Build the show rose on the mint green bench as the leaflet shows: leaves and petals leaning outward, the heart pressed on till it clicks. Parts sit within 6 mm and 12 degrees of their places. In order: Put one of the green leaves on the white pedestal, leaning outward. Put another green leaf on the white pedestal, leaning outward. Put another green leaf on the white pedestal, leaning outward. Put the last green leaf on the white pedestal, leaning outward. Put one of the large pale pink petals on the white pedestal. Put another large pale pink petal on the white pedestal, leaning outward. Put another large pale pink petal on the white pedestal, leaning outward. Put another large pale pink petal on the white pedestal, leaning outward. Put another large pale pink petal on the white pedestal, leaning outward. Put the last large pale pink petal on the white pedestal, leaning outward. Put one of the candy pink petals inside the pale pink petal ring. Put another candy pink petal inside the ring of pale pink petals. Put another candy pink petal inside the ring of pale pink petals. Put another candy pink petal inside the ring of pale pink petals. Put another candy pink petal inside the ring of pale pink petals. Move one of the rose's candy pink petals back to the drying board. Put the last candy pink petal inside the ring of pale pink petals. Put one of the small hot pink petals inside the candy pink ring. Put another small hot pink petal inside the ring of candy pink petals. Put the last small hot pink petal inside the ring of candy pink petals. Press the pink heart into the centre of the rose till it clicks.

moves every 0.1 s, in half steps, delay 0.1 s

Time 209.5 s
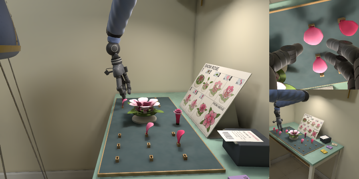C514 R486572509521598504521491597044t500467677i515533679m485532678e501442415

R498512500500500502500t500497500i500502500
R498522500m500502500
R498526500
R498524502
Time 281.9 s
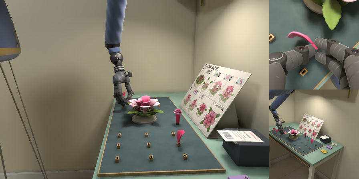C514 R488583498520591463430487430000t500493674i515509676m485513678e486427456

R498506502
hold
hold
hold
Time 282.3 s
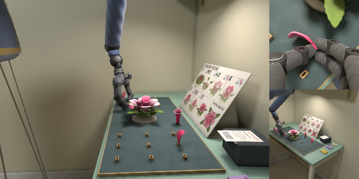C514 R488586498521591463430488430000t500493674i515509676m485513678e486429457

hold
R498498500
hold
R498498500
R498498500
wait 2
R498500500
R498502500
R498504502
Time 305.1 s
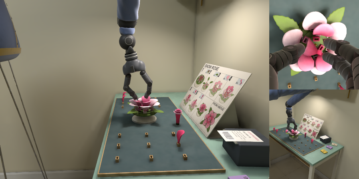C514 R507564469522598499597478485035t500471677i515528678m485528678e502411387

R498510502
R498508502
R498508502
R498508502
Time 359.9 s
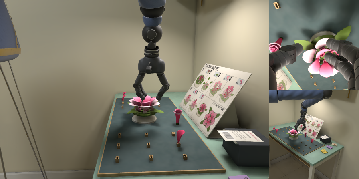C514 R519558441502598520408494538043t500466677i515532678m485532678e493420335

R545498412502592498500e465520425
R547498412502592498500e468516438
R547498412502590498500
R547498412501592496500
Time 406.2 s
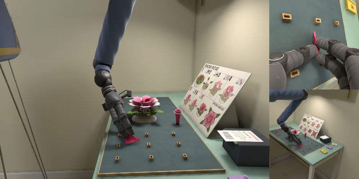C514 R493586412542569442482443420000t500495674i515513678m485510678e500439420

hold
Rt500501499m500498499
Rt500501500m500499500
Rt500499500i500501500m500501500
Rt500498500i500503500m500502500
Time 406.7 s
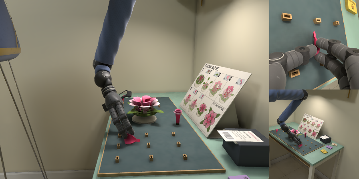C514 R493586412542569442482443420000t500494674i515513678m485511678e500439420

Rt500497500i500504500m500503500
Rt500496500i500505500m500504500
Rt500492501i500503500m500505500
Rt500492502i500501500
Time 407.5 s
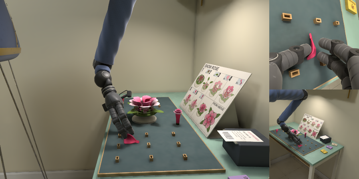C514 R493586412542569442482443420013t500483676i515518678m485517678e500439420

hold
hold
hold
hold
R495498503t500491500i500508500m500509500
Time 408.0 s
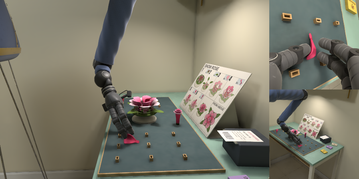C514 R493586412542569442482443420014t500481676i515518678m485517678e500439420

R492498507t500483500i500517500m500517500
R487496514
R484496519
R481494521502500498500t500494500e496496520
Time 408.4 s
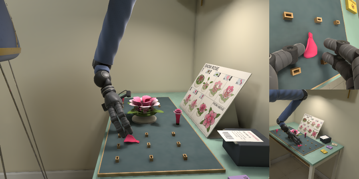C514 R492586413542569442482443420039t500469676i515530678m485530678e500439421

R479490520507498497500e497490514
R480480516511498498500t500495501e504476493
R486472509517498497500t500498500
R488470498525496497500t500501500e511448457
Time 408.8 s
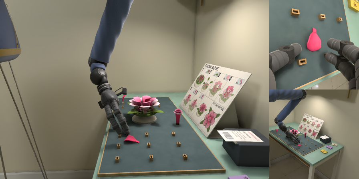C514 R488584418543572445482447417049t500463676i515534678m485534678e499437424

R490470490528496496500e511446439
R490472488528496494500e514458425
R490478488526498495500e513474419
R495478493517498496500e509480439
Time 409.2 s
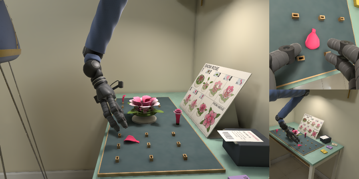C514 R486579416547579461483465408048t500464676i515535678m485534678e501427413

R495490497511498496500e505498456
R496492499
hold
R498496502500500500500
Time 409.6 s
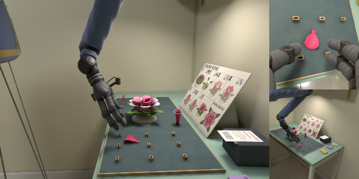C514 R486576415550581469483474405048t500464676i515535678m485534678e502425405

hold
hold
R498486502502498502500t500503500i500498500m500498500
R498470502505498507500t500502500
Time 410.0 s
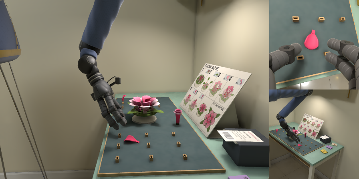C514 R486576415550581470483474405048t500464676i515535678m485534678e502424405

R498442500507496514500t500503500
R499422496510496521500t500500501e490402357
R503420495513496523500t500499500e478392346
R507428495516498522500t500499500e469408338
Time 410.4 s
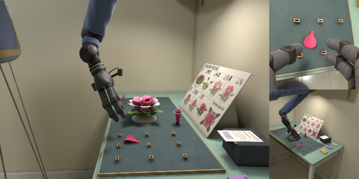C514 R486565415543587475488478403044t500467677i515533678m485532678e502411387

R509434498518498522500e460432332
R509486498516500512500e477490379
R509554496511502496500e505558448
R506596499503502486500e527596518
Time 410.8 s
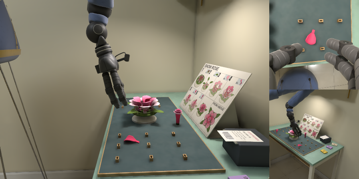C514 R488555414532594486492488401045t500466677i515533678m485532678e496397360

R502600502497502483500e531602558
R495582503497502483500e524598550
R491560502497500487500e514596513
R492534500498500491500e504572489
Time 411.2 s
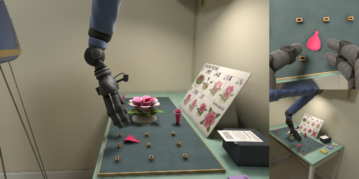C514 R489575414540590485489489401045t500466677i515533678m485532678e501417369

R492520498499500494500e501554484
R498508500e499530484
hold
hold
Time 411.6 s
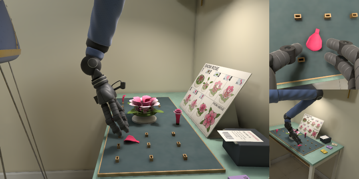C514 R489580414544588484488489401045t500466677i515533678m485532678e502428368

hold
R500502502e497514477
R504510499e494530460
R509518496e491544447
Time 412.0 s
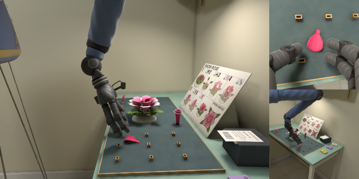C514 R489581414544588485488489401045t500466677i515533678m485532678e502429367

R511524496e491554439
R509518498e487548448
R507514497e489536457
R504510499e488532461
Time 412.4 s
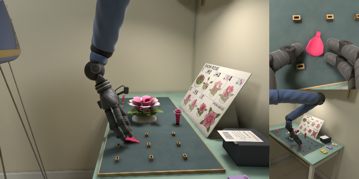C514 R492585413544588484488488401045t500466677i515533678m485532678e500439358

R502508498e488530463
R500504500e491524463
R500500500e491520467
R498500500e491518476
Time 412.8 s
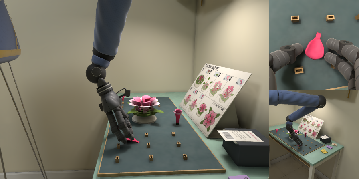C514 R493587412544588484488488401045t500466677i515533678m485532678e499445352

hold
hold
hold
hold
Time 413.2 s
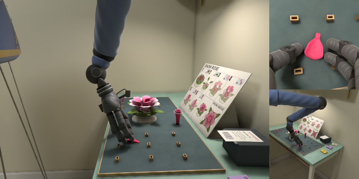C514 R493588412545588484488489401045t500466677i515533678m485532678e498447350

hold
R497498503
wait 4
R498498502
hold
hold
hold
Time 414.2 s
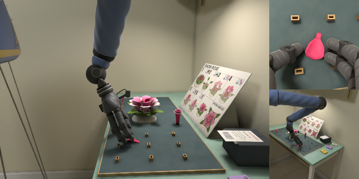C514 R493588412545588485488489401045t500466677i515533678m485532678e498447350

R498498502
R498500502
hold
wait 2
R496498499
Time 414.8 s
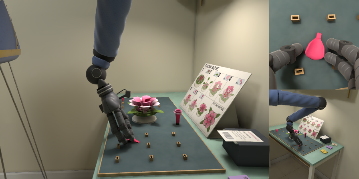C514 R493588413545588485488489401044t500466677i515533678m485532678e498447350

R496496499500502500500
R498496500
hold
R498498502
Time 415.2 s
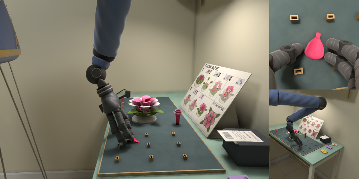C514 R493588412544588484487489401045t500465677i515533678m485532678e498447350

hold
hold
hold
R498496502
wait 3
Rt500505500i500496500m500495500
hold
Rt500505500i500496500
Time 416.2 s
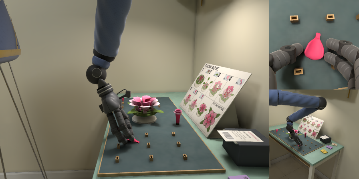C514 R493588412544588484487489401041t500468677i515531678m485530678e498447350

Rt500505500i500496500m500495500
Rt500499500i500496500m500501500
Rt500501500i500501500m500499500
Rt500504499i500499500m500497499
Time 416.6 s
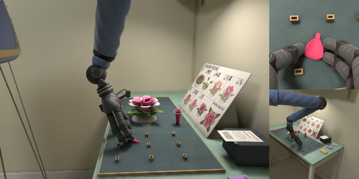C514 R493588412544588484487489401036t500470677i515526678m485529678e498447350

hold
hold
Rm500496499
Ri500499500
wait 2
R498494502
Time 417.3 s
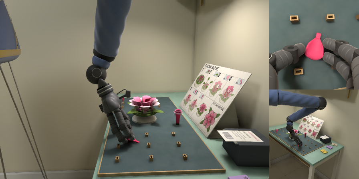C514 R493588412544588484487489401033t500471677i515526678m485528678e498447350

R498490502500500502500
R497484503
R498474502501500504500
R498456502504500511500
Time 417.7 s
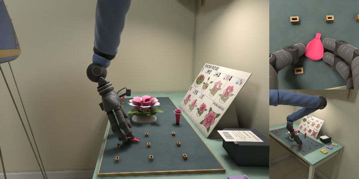C514 R493586412543589484488489401033t500471677i515525678m485528678e498446349

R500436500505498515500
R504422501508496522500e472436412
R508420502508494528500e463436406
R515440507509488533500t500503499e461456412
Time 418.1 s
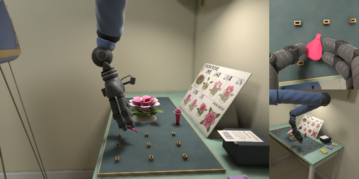C514 R494573412532594489491492401030t500473676i515525678m485526678e494436337

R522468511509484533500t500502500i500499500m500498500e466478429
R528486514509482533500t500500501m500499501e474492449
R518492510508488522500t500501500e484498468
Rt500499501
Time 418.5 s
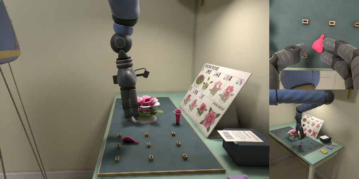C514 R498567415511599498504497400028t500475676i515525678m485524678e488429324

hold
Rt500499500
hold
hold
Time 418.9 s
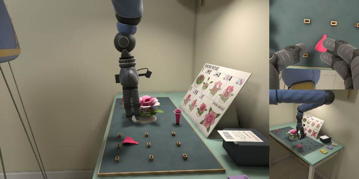C514 R498567415509600499504498400028t500474677i515525678m485524678e487428323

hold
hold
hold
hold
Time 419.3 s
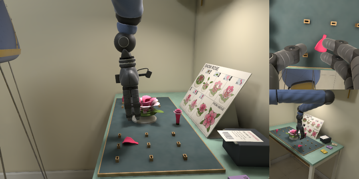C514 R498567415509600499504498400028t500474676i515525678m485524678e487428322

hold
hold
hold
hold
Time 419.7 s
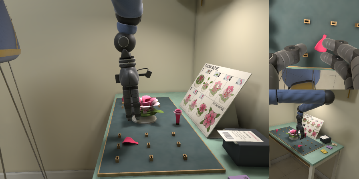C514 R498567415509600499504498400028t500474676i515525678m485524678e487428322

R498482502t500496500i500504500m500504500
R496462501t500492500i500508500m500508500
R486434497498496498500
R477420493497490495500
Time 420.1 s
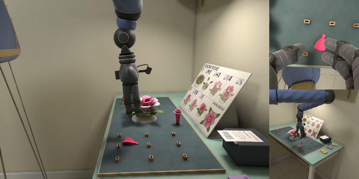C514 R498562414509600499505498400038t500469676i515529678m485529678e487427321

R481442494497492495500
hold
hold
hold
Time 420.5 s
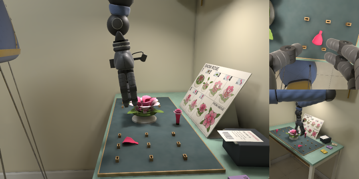C514 R495552413512599498509497400044t500466676i515532678m485532678e485421319

hold
hold
R471518490496492479500e502510500
R447538479492482460500
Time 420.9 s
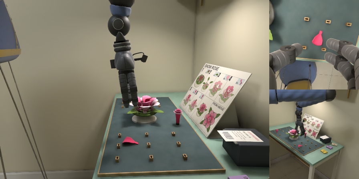C514 R496553413514599498509496400044t500466676i515532678m485532678e485421319

R447562481493484458500
R471590494495492466500
R490600500498498473500
R495582503498502479500e511594523
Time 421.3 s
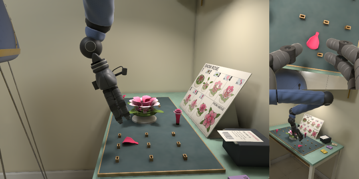C514 R488569410540592495516488402044t500466676i515533678m485532678e489432326

R494552501499502487500e498576502
R494528501500500492500
R496510501
hold
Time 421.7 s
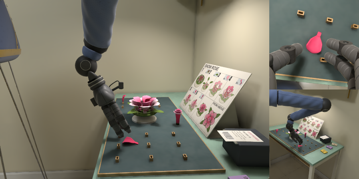C514 R488579409547588495514486402044t500466676i515533678m485532678e491447331

hold
R498498502
hold
R498502502
R502506502
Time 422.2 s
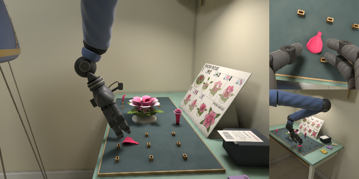C514 R488580410547588495514486402044t500466676i515533678m485532678e491448331

R508514502500502500500
R512520501
R510522500
R508518500e482526470
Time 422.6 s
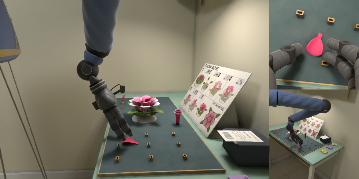C514 R490583409547588494513486402044t500466676i515533678m485532678e490450330

R506512501e479530463
R504508499e478526467
R502504498e483516472
R500502500
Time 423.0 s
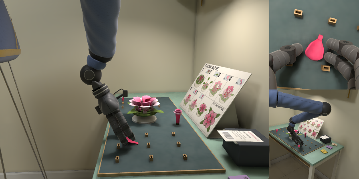C514 R492587409547588494513486402044t500466676i515533678m485532678e488455326

hold
R497498503
hold
hold
hold
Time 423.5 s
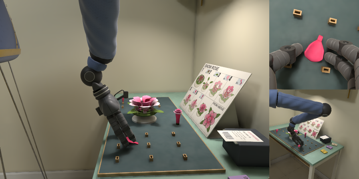C514 R493588409547588494513486402044t500466676i515533678m485532678e487456325

R498498502
hold
R498498502
hold
hold
R498498502
R498500502
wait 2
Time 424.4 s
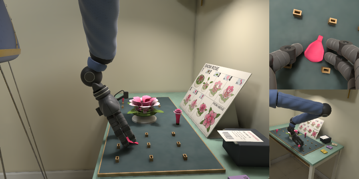C514 R493588409547588494513487402044t500466676i515533678m485532678e487456324

hold
R496498499
R496496499500500500500t500499501
hold
hold
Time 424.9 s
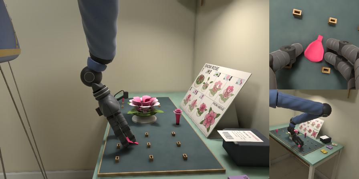C514 R493588409547588495513487402044t500466676i515533678m485532678e486456324

hold
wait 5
R498496502t500506500i500496501m500495500
hold
Rt500506500i500495500m500495500
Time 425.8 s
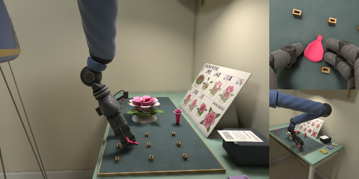C514 R493588409547588495513487402040t500468677i515531678m485530678e486456323

Rt500501500i500494500m500495500
Rt500503499i500498499m500498499
Rt500505498i500498499m500497499
hold
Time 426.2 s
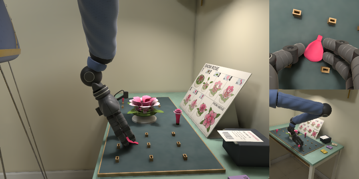C514 R493588408547588495513487402034t500471677i515526678m485528679e486456324

Rt500505499i500499500m500495499
Ri500499500
Rm500494499
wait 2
R498496502
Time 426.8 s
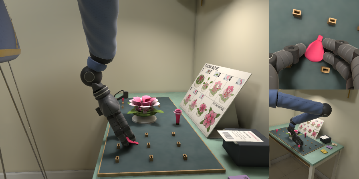C514 R493588409547588495513487402032t500473677i515525677m485529679e486456324

R498492502
R498490502
R498488502
R498486502
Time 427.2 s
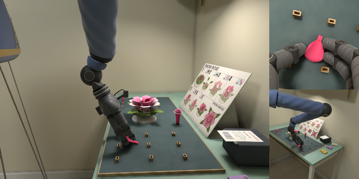C514 R493587408547588495513487402032t500473677i515525677m485529679e486455323

R498484502
hold
hold
hold
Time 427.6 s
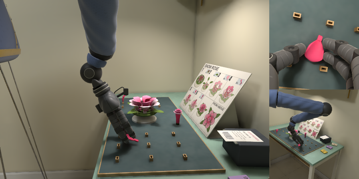C514 R493585408547588495513487402032t500473677i515525677m485529679e486454323

R496494501
R496490501500500502500
R498484502499500504500
R498478502501500506500
R500460502502500511500
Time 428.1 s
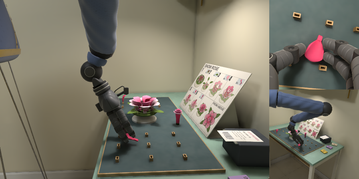C514 R493584408546589495514487402032t500473677i515525677m485529679e486453323

R500444502501498516500
R504434501501496525500e482444457
R511432498502494529500e476438448
R517450496504490531500
